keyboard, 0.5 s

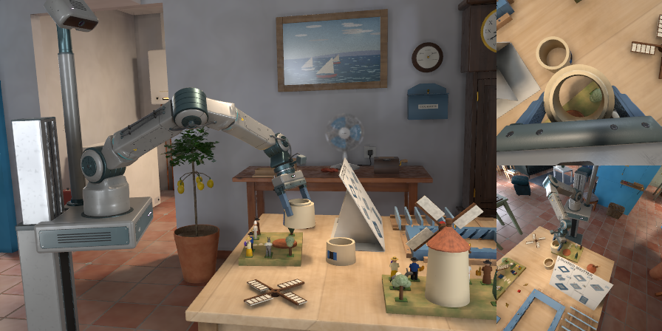R 152 378 1505, 30 91 -28, -69 0 -73, 95. Base. Camera 1347, -1 15 99, 100 4 0

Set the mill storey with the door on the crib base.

> a37 f23 w72 e6 x10
